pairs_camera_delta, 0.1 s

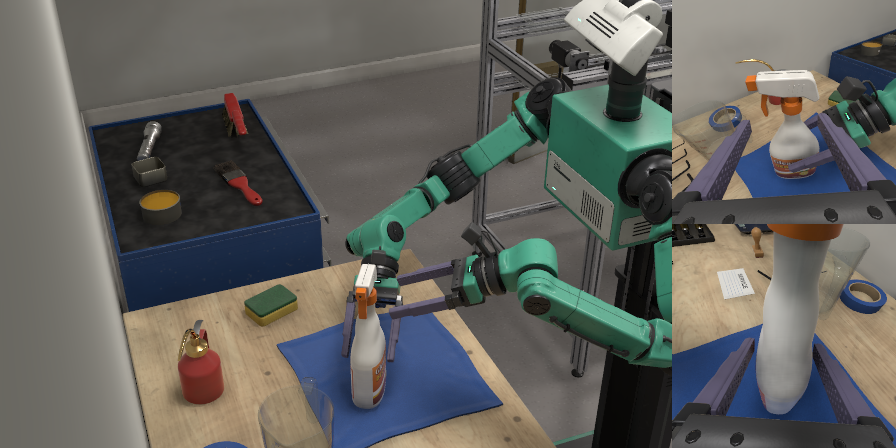R 57 228 1578, -14 91 -39, -98 -7 19, 70. L 109 119 1480, -89 24 38, 20 -54 82, 80. Camera 1138, -4 -84 -54

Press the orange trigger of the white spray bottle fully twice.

R: position x=+0 y=+0 z=+1 rotation rx=+0.1 ry=+0.0 rz=+0.0 grip=-23 | L: position x=-31 y=+9 z=+13 rotation rx=-0.5 ry=-0.5 rz=-0.2
